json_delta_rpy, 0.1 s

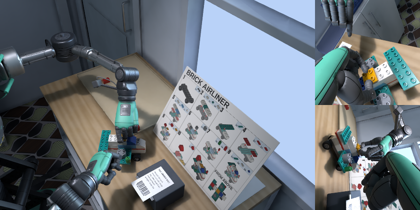R 532 -112 962, 64 31 -71, -8 94 34, 0, tips 21 44 80, 17 48 124, 6 44 75, -10 40 66, -22 39 60. L 540 38 932, -3 -1 -100, 6 100 -2, 8, tips 17 -30 107, 19 -62 108, 6 -45 63, -10 -42 56, -22 -42 51. Base. Camera 622 -628 1717, 4 72 -69, 100 -6 0

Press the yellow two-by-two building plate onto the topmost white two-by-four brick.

{"left": {"position": {"x": 0.0, "y": -0.4, "z": -0.1}, "grip": 0.00}}
